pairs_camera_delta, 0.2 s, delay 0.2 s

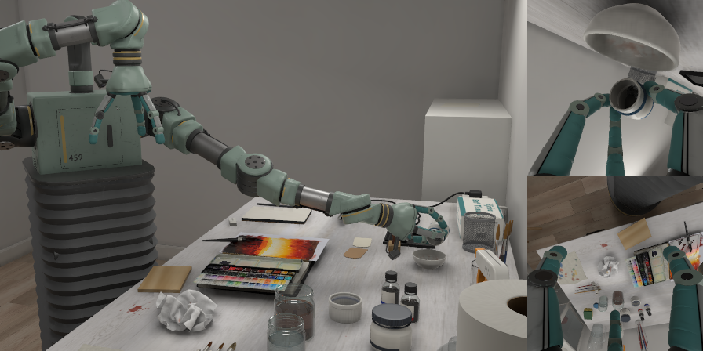R -285 -87 1273, 1 98 21, 89 -10 44, 142, tips 0 -82 147, 71 41 147, -71 41 147. L 454 140 1508, 95 24 21, -32 58 75, 34, tips 0 53 147, 9 -4 147, -10 -6 147. Camera 552, -1 -98 -21

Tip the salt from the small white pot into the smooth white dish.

R: position x=+0 y=+0 z=+0 rotation rx=+0.0 ry=+0.0 rz=-0.1 | L: position x=-5 y=+0 z=-14 rotation rx=+14.9 ry=+6.8 rz=-2.6 grip=-15 thumb thumb_x=+0 thumb_y=-11 thumb_z=-1 index index_x=+0 index_y=+2 index_z=+0 middle middle_x=+1 middle_y=+10 middle_z=-3
